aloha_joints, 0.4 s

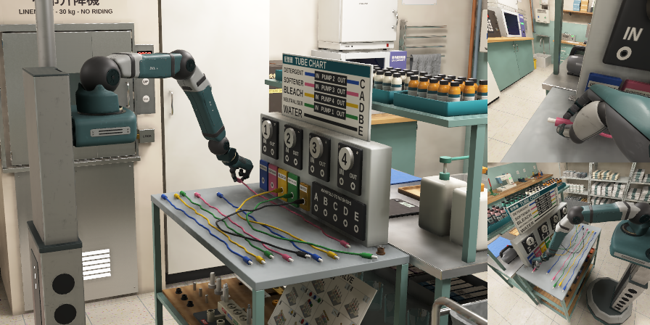R joints -29 82 70 -20 48, 659 371 48, 7 54 -84, 99 -13 -1, 4, tips 16 34 124, 16 60 125, 7 45 62. Torso joints 880. Camera -388 -2023 707, 40 89 -22, 91 -41 0
[-0.504, 1.434, 1.227, -0.355, 0.834, 0.04, 0.016, 0.034, 0.124, 0.016, 0.060, 0.125, 0.007, 0.045, 0.062, 0.880]

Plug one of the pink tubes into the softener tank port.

[-0.480, 1.216, 1.523, -0.323, 1.175, 0.01, 0.017, 0.052, 0.117, 0.019, 0.042, 0.118, 0.006, 0.045, 0.062, 0.879]
